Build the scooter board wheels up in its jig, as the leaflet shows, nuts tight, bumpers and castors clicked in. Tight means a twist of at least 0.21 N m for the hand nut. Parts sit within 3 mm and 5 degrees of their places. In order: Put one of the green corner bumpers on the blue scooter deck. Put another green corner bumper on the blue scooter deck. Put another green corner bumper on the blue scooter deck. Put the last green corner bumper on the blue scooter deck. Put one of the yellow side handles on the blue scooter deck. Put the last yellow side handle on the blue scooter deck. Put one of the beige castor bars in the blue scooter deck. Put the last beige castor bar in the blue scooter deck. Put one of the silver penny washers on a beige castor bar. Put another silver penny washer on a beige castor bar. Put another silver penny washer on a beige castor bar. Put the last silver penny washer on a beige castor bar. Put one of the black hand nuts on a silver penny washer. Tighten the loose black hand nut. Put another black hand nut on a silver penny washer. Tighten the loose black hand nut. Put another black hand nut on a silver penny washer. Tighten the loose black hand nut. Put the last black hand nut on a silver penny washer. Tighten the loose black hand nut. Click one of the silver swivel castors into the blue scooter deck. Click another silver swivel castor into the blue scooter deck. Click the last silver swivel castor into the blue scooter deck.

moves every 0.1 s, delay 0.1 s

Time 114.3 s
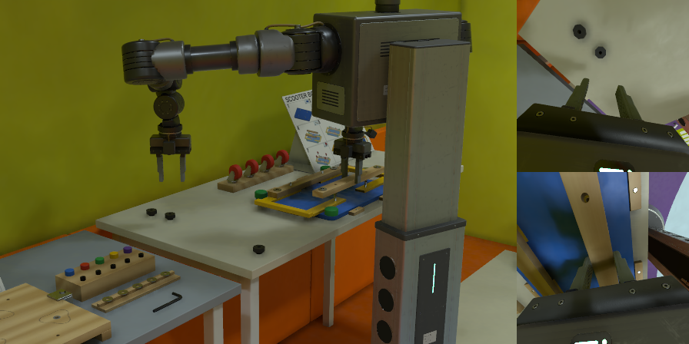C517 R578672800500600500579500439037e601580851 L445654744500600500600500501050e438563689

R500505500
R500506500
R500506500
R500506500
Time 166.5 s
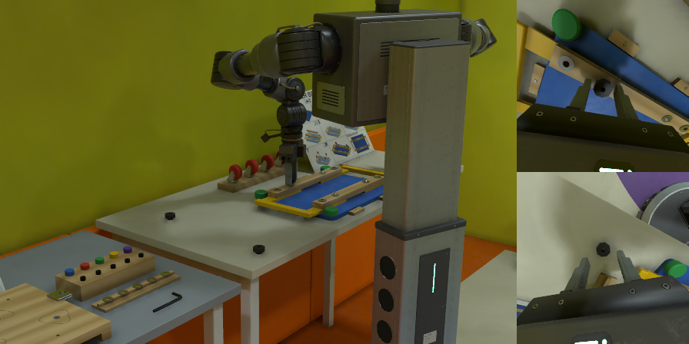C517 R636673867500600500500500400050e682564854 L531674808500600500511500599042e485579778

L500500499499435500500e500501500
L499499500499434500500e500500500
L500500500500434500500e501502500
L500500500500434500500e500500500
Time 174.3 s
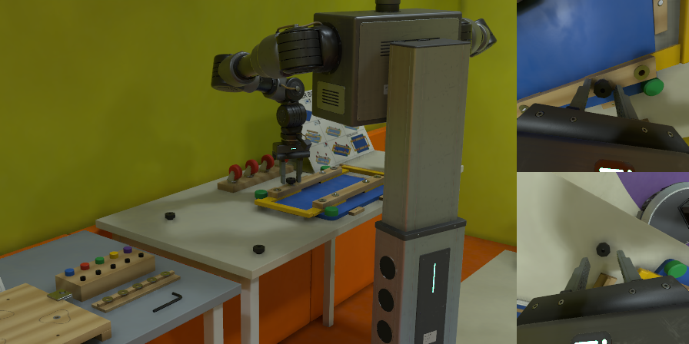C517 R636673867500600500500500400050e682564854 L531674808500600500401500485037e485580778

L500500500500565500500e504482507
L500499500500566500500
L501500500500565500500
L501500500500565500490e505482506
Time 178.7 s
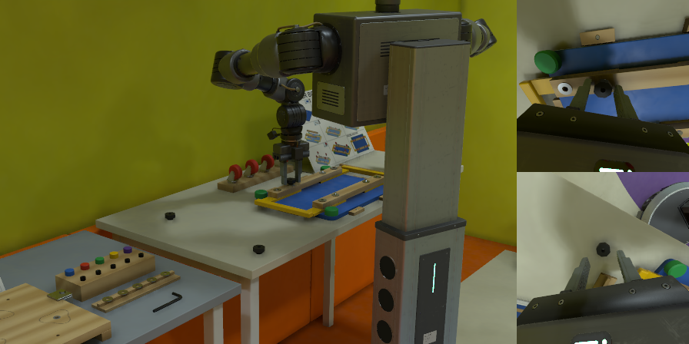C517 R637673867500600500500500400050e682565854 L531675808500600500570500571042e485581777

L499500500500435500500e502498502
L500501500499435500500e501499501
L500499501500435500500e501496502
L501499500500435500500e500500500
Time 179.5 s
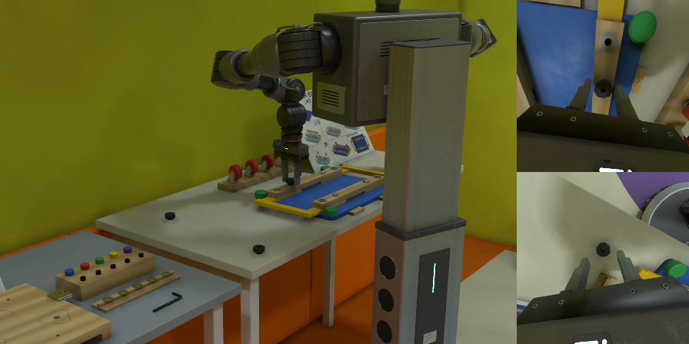C517 R637673867500600500500500400050e682565854 L531675808500600500415500553042e485580778

L500500500500434500500e498509496
L500500499500439500500e499504498
L500500500500460500500e500497501
hold
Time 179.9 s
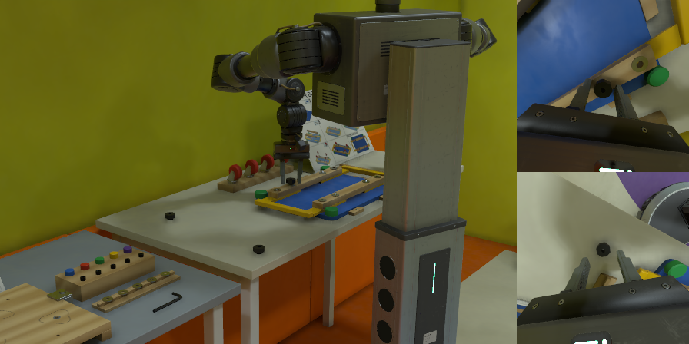C517 R636673867500600500500500400050e682565854 L531675808500600500404500471042e485582777

hold
L500499500500500500500
hold
hold
hold
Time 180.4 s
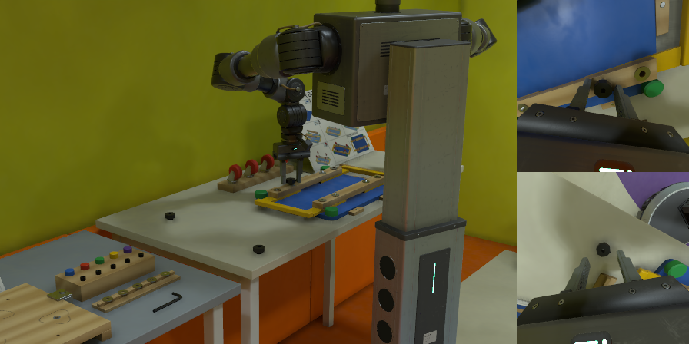C517 R637673867500600500500500400050e682565854 L531675808500600500407500464042e485581777

L500500500500525500481
L500500500500550500500e503488505
L500500500500564500500
L500500499500564500500e505483507
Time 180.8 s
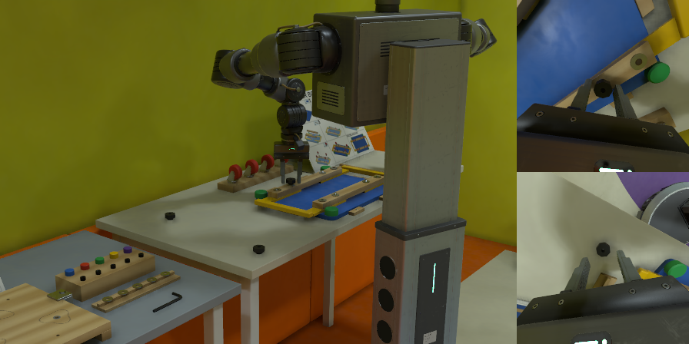C517 R636673867500600500500500400050e682565854 L531675808500600500400500506032e485579778

L500500500500566500500
L500500499500566500500
L500500499500565500493e507483507
L500500499500566500504
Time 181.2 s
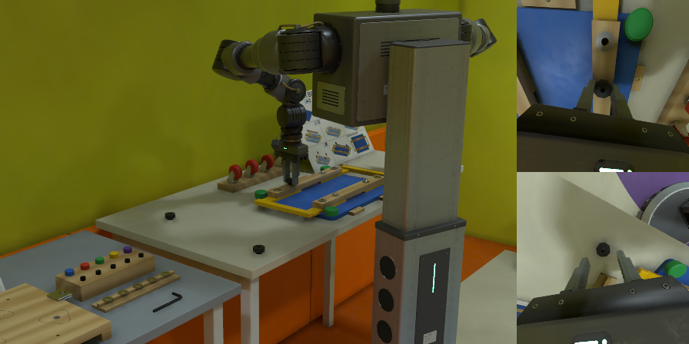C517 R636673867500600500500500400050e682565854 L531675808500600500452500588029e487571781

L500500499500566500500
L500500500500566500500
L500500500500566500500e506493504
L500500500500565500500e500499500
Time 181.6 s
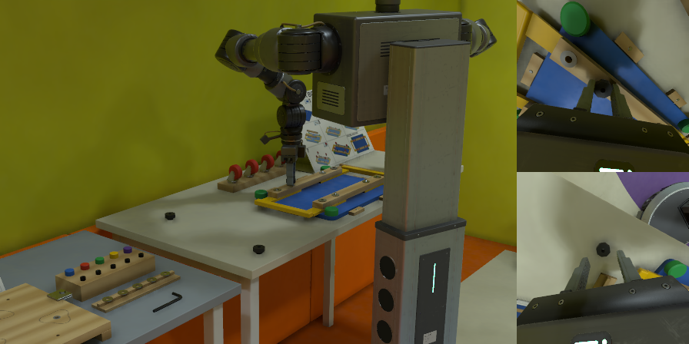C517 R637673867500600500500500400050e682565854 L531675808500600500539500592029e490566783

L500500500500565500500e499504499
L500500500500565500500e502501501
L500500500500565500500e500499500
L500500500500565500500e503498502
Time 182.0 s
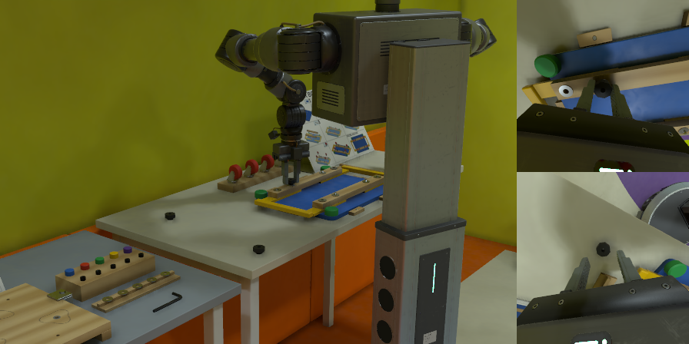C517 R636673867500600500500500400050e682565854 L531675808500600500596500528029e490566783

L500500500500566500500e500501500
L500500500500566500500e499503499
L500500500500565500500
L500500500500565500500e500500500
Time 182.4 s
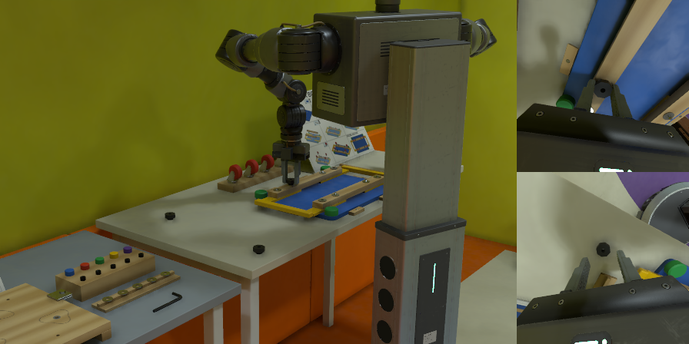C517 R636673867500600500500500400050e682564854 L531675808500600500582500442029e490566783

L500500500500566500500e500500500
L500500500500566500500e497502498
L500500500500566500500e500499500
L500500500500565500500e500498500
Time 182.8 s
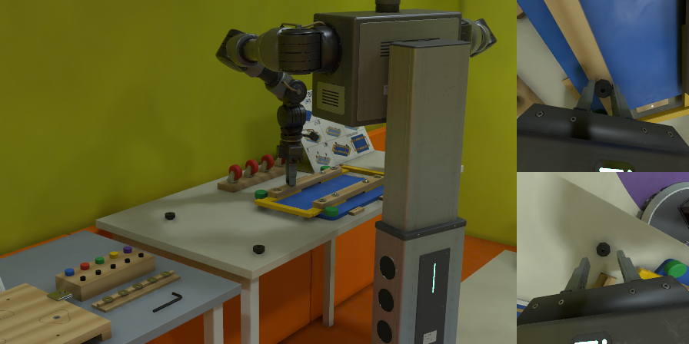C517 R636673867500600500500500400050e682564854 L531675808500600500517500401029e490566783

L500500500500566500500
L500500499500561500500
L500500499500541500500
hold
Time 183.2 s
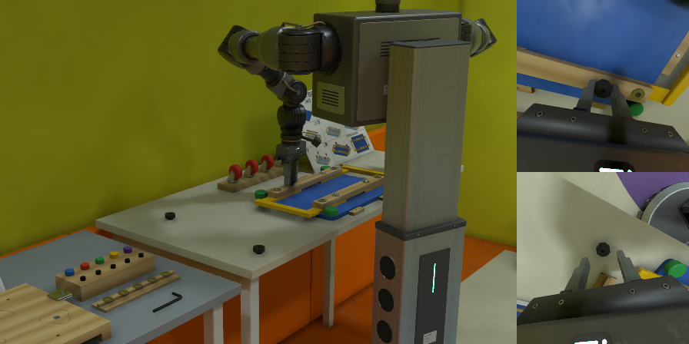C517 R637673867500600500500500400050e682564854 L531675808500600500437500422029e492564784

hold
hold
L500500500500475500513
L500500500500451500500
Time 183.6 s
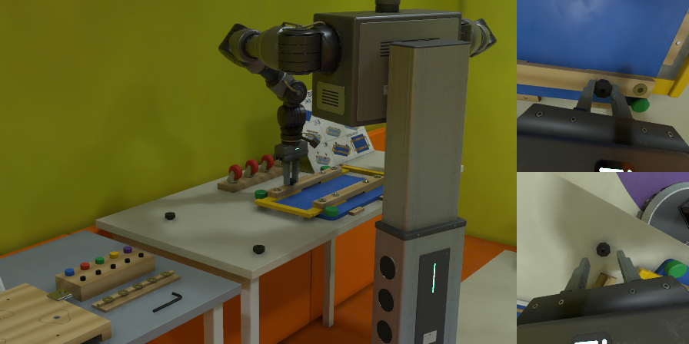C517 R637673867500600500500500400050e682565854 L531675808500600500439500421033e492564784

L500500500500436500500
L499500499500434500500
L500500499500434500500
L500500500500435500500
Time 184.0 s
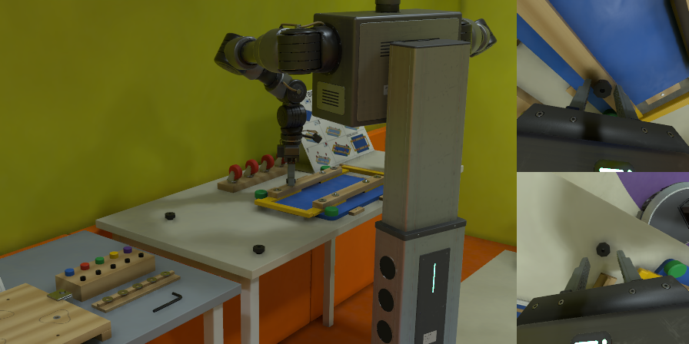C517 R636673867500600500500500400050e682565854 L531675807500600500523500403042e488571782

L500500500500435500500
L500501500500435500500
L500500500500435500500e497515495
L500500500500435500500
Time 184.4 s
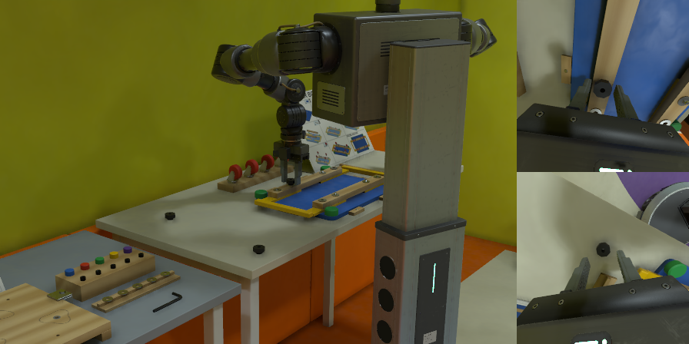C517 R637673867500600500500500400050e682565854 L531675808500600500590500457042e485578779

L500500500500435500500
L500500500500435501500e499504498
L500500499500435500500e500500500
L500500500500435501500e502497502
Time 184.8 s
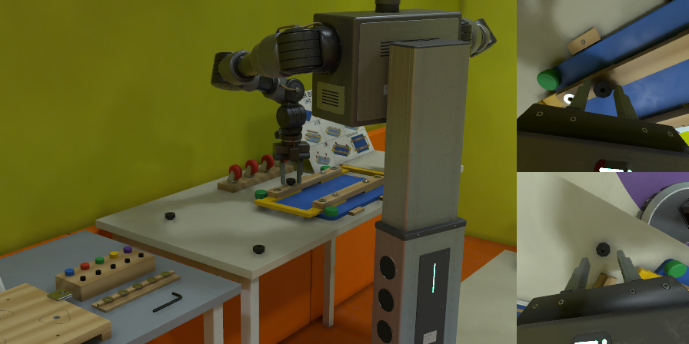C517 R636673867500600500500500400050e682564854 L531675808500600500590500544042e485580778

L500500500500435500500e501499501
L500500500500434500500e501499501
L500500500500435500500e500500500
L500500499500435500500e500500500
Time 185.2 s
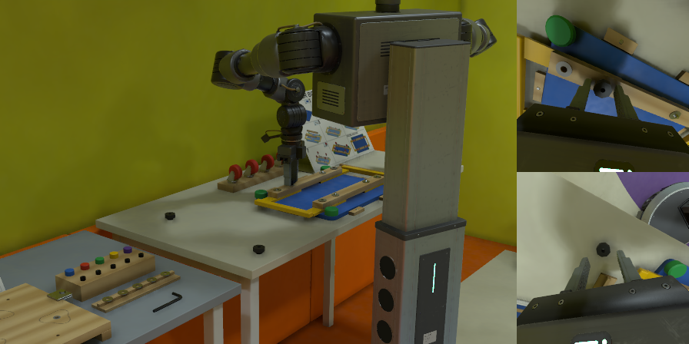C517 R637673867500600500500500400050e682565854 L531675808500600500533500595042e485580778

L500500500500435500500e500500500
L500500500500434500500e499501499
L500500500500434500500e500499500
L500500500500435500500e500500500
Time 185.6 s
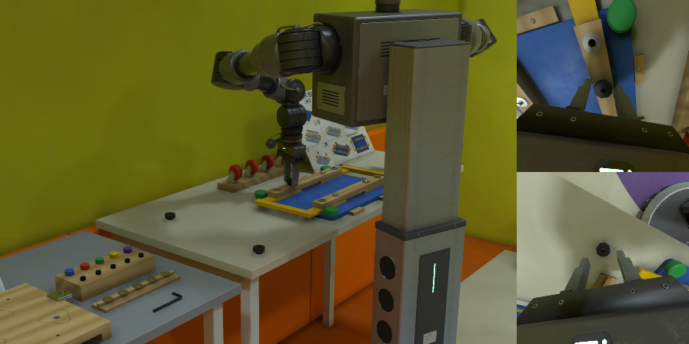C517 R637673867500600500500500400050e682564854 L531675808500600500437500578042e485580778

L500500500500435500500e501499501
L500500499500435500500e499502499
L500499500500435500500
L500500499500439500500
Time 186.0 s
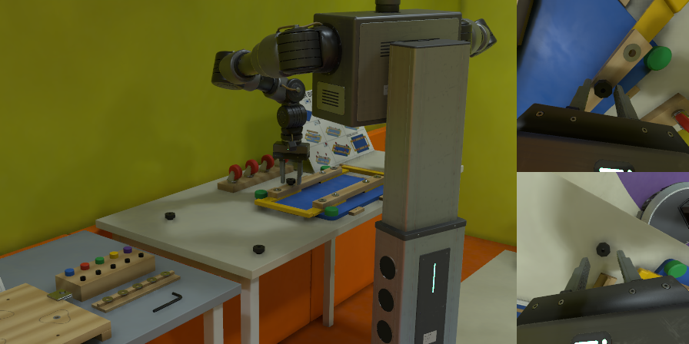C517 R637673867500600500500500400050e682565854 L531675808500600500400500500042e485582777

L499500500500459500500
L500500499500482500500
L500500500
hold
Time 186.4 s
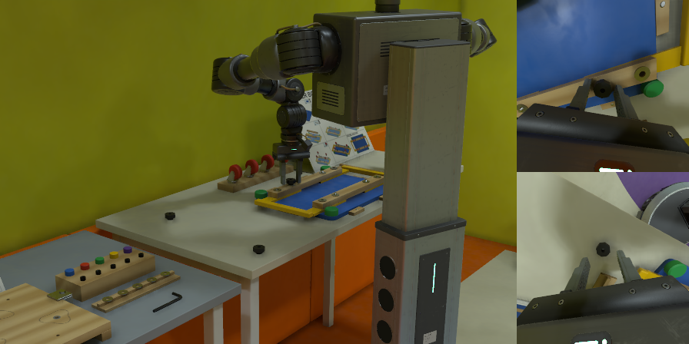C517 R636673867500600500500500400050e682565854 L531675808500600500407500464042e484584776

L500500500
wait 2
L500500500500525499481e500491503
L500500500500550500500
L500499500500564500500
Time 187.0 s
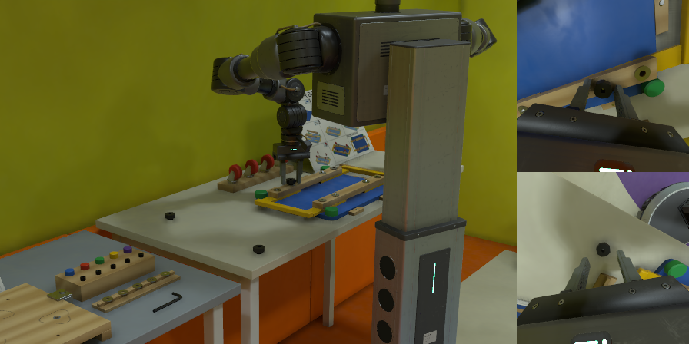C517 R636673867500600500500500400050e682565854 L531675808500600500401500484031e485582777

L500499499500565500500e504483507
L500499499500565500500
L500499499500565500493
L500499499500565500504e506483507
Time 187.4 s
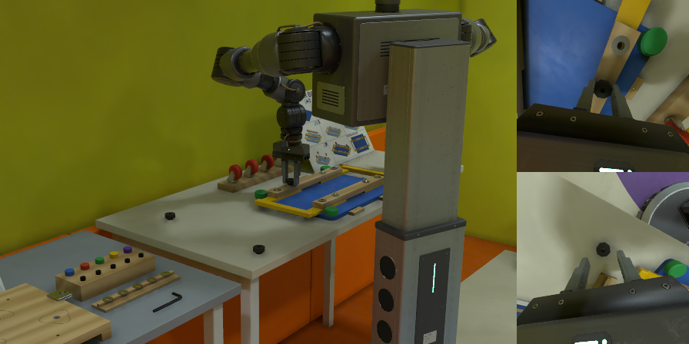C517 R637673867500600500500500400050e682564854 L531675808500600500426500567029e486576780

L500499499500566500500
L500499499500565500500
L500499500500565500500e507482506
L500499500500565500500
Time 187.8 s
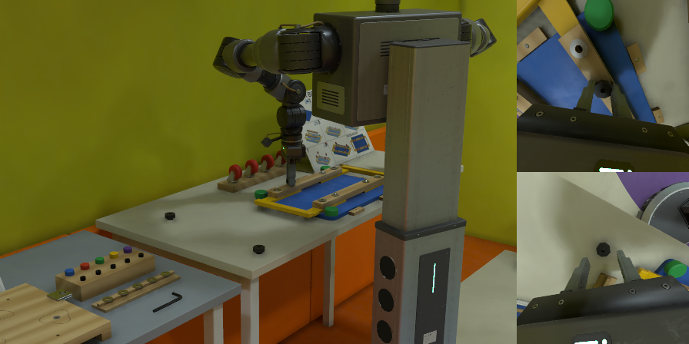C517 R637673867500600500500500400050e682564854 L531675808500600500506500600029e489569782

L500499499500566500500e504491503
L500499499500566500500e501499501
L500499499500565500500e500500500
L500499499500565500500e500500500
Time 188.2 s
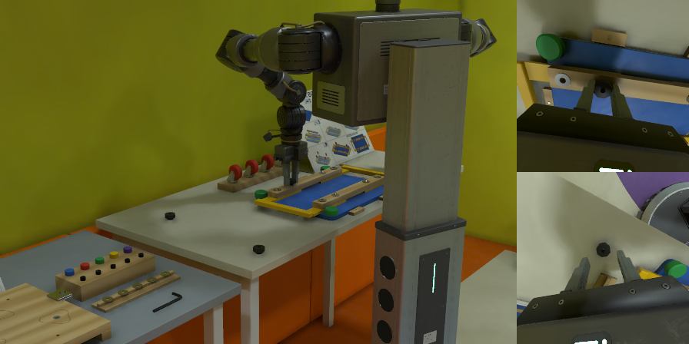C517 R637673867500600500500500400050e682565854 L531675808500600500582500558029e490567783

L500499499500566500500e500499500
L500499499500565500500e500500500
L500499500500565500500e500501500
L500499500500565500500e500499500
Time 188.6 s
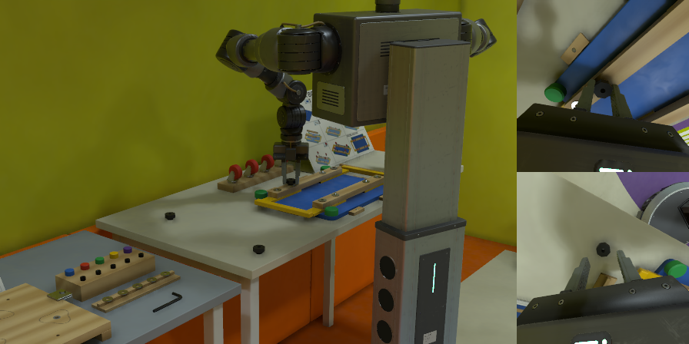C517 R637673867500600500500500400050e682564854 L531675808500600500596500473029e490567783

L500499499500563500500e500501500
L500500500500492500500e500500500
hold
hold
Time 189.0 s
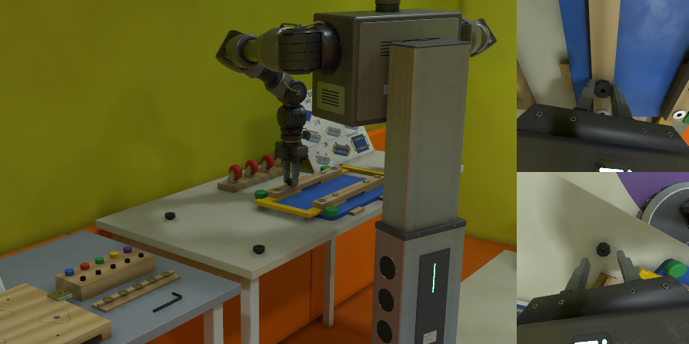C517 R637673867500600500500500400050e682565854 L531675808500600500579500439029e490567783

hold
hold
L500499500500520500490e500501500
L500498499500537500500e498499499
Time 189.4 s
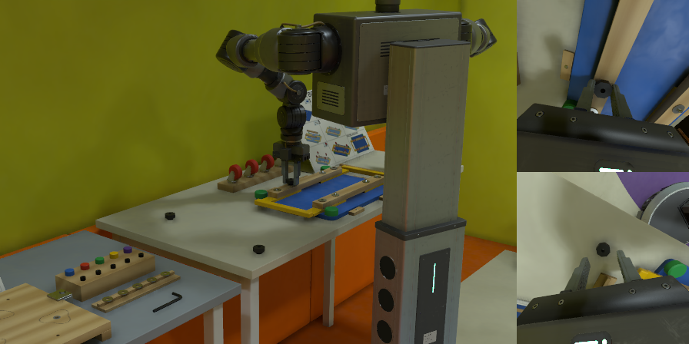C517 R636673867500600500500500400050e682565854 L531675808500600500585500447029e490567783

L500498499500532500500
hold
hold
hold
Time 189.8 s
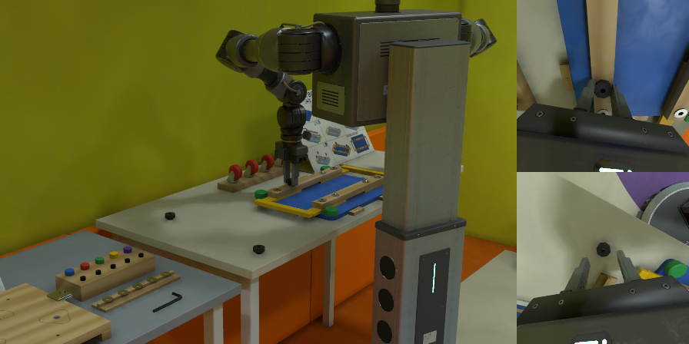C517 R636673867500600500500500400050e682565854 L531675808500600500562500422029e490567783

hold
L500498499500513500500
L500498499500523500500e500498500
L500498499500520500500
hold
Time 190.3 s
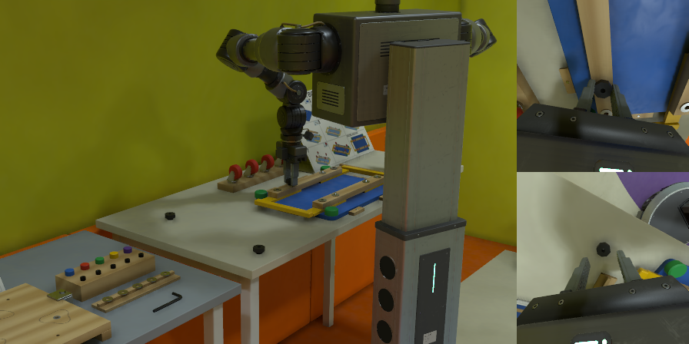C517 R636673867500600500500500400050e682564854 L531675808500600500551500414029e490567783

hold
hold
L500498499500502500500
hold
hold
L500498499500502500521
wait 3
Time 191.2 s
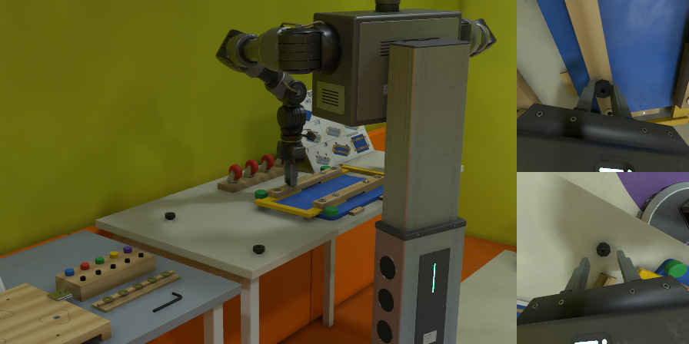C517 R636673867500600500500500400050e682564854 L531675808500600500545500410029e490567783

hold
hold
hold
hold
hold
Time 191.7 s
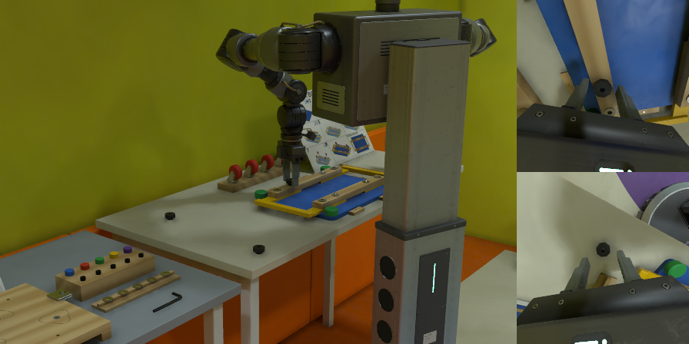C517 R637673867500600500500500400050e682564854 L531675807500600500544500410050e490566783

hold
L500495500
L500486500
L492479496500494500500
L478478488500483500500
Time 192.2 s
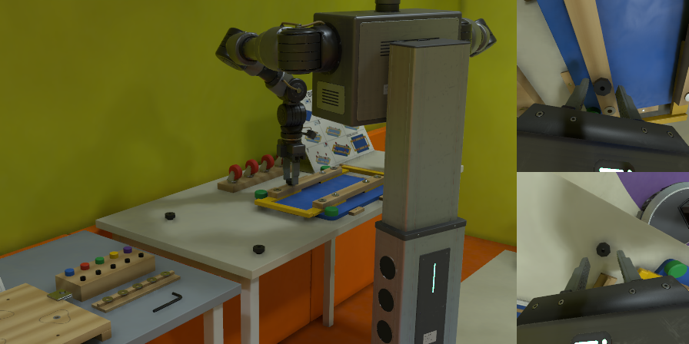C517 R637673867500600500500500400050e682564855 L530672807500600500544500410050e488563783

L462482478500470500500
L451488472500459500500
L448493470500453499500
L451496471500451500500
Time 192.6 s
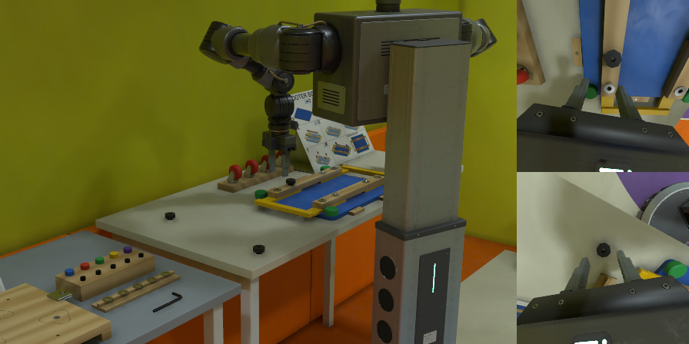C517 R637673867500600499500499400050e682564855 L518665800500600500573500431050e476560775

L454498474500450500500e460499462
L458499476500450500500
L458499477500450500500
L459499476500449500500
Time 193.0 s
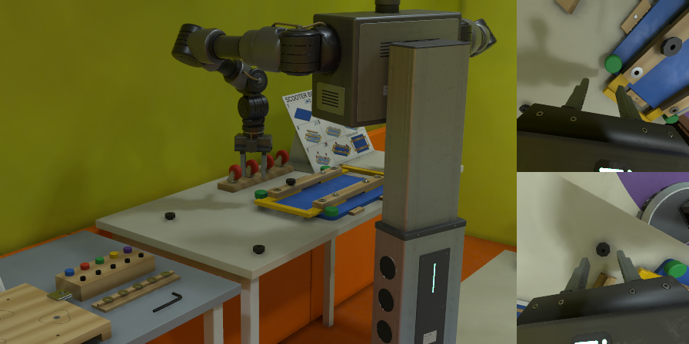C517 R637673867500600500500500400050e682565854 L499664789500600500600500493050e459560759

L459500476499450500500
L459500476499450500500
L458500476500450500500e479500459
L457501475500449500500
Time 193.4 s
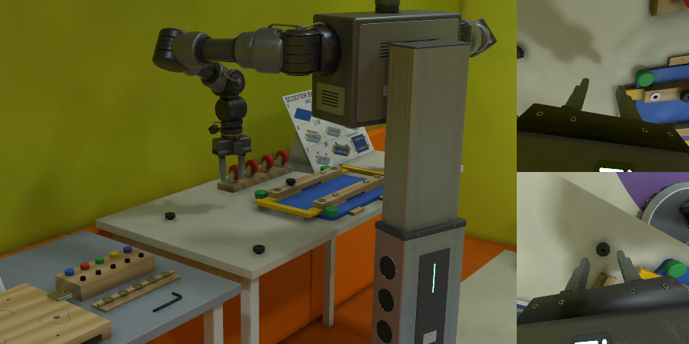C517 R636673867500600500500500400050e682565854 L481664778500600500576500565050e446562738

L455501474500449500500
L452502473500450500500
L449504471500453500500
L447507469500456500500e490501455
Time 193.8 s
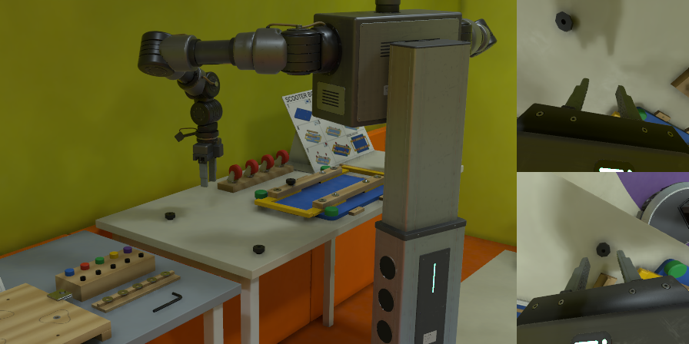C517 R637673867500600500500500400050e682565854 L463665767500600500516499599050e440563718

L450509471500466500500
L457511476500480501500
L468513481499491501500
L480514489
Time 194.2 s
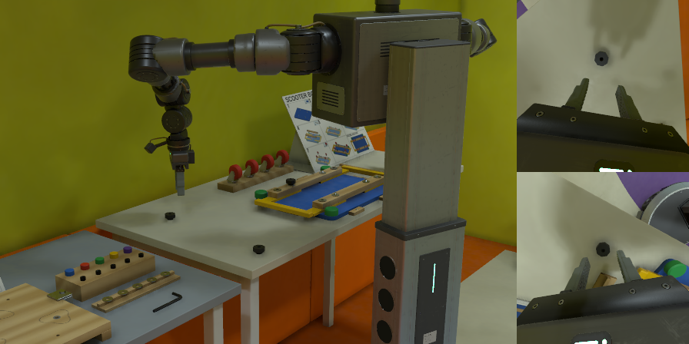C517 R636673867500600500500500400050e682565854 L445669756500600500476500597050e438564706

L489512494
L496509498
L499504500
hold
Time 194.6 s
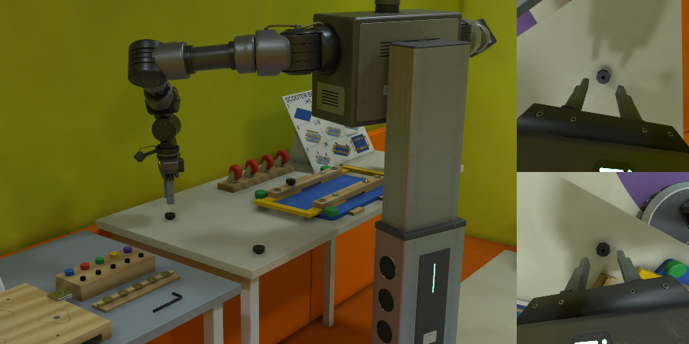C517 R636673867500600500500500400050e682565854 L441673754500600500474500597050e438566706

hold
R499512500500502500500
R499524499500505500500
R499529499
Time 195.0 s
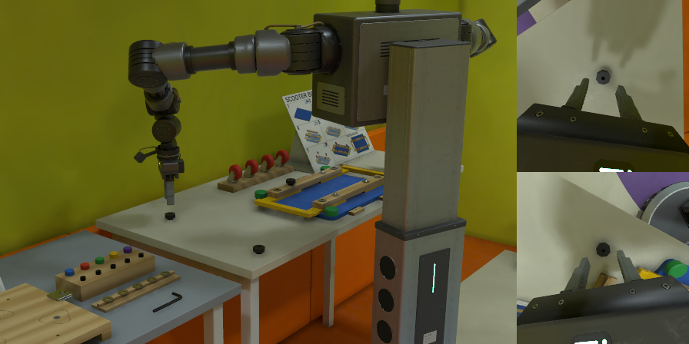C517 R636676867500600499498499400050e681567855 L441673754500600500474500597050e438566706

R500525500500503500500
R500517500
R500510500
R500504500
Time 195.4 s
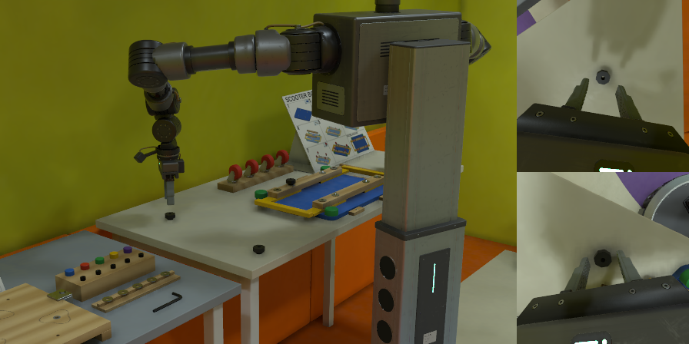C517 R636685867500600499495499400050e678572855 L441673754500600500475500597050e438566706

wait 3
R500500500
hold
R499500500
hold
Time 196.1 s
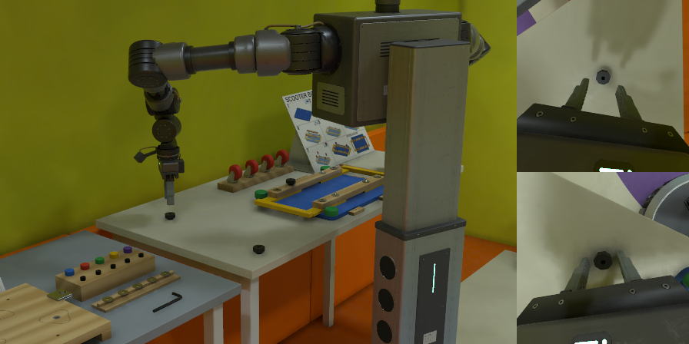C517 R636686867500600499495499400050e678572855 L441673754500600500475500597050e438566706

hold
hold
R500500499500500500473
hold
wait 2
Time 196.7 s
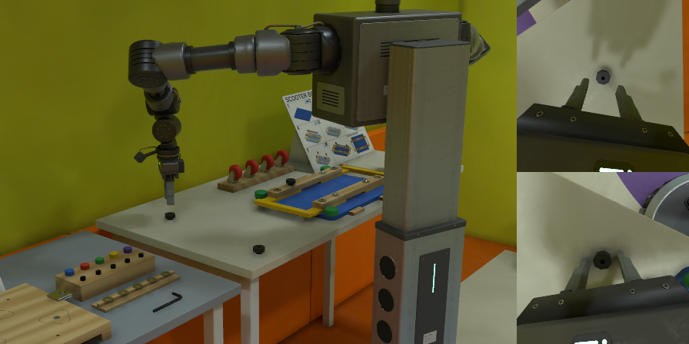C517 R636686867500600499495499400037e678572855 L441673754500600500475500597050e438566706

hold
hold
R500495500500499500493
R500487500500498500504
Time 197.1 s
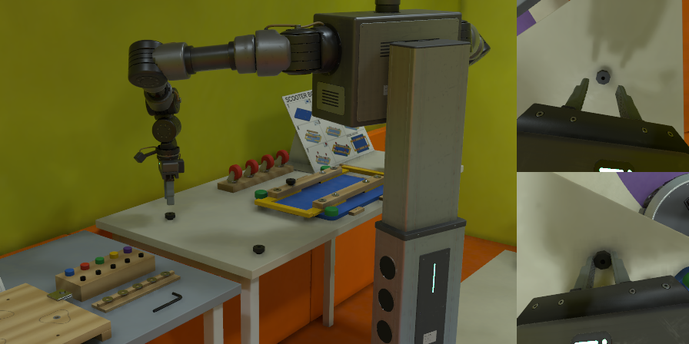C517 R636686867500600499495499400029e678572855 L441673754500600500475500597050e438566706

R497476497500491500500
R492466491500480500500
R483463482500468500500e499477503
R474468473500460500500e488480507
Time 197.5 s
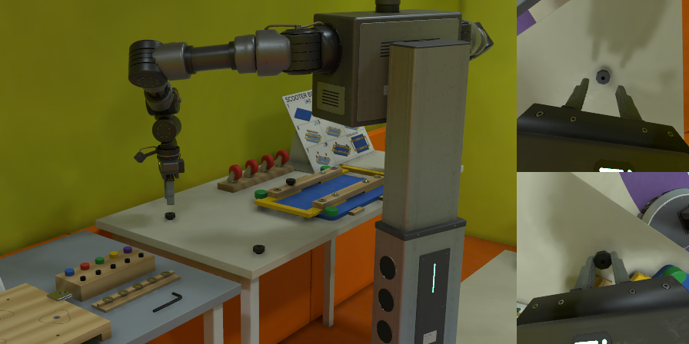C517 R633673863500600500520500402029e680565855 L441673754500600500474500597050e438566706

R469477468500455500500e481492508
R468484466500452500500e478499509
R469490467499452500500e471501510
R469492467499452500500e466501511
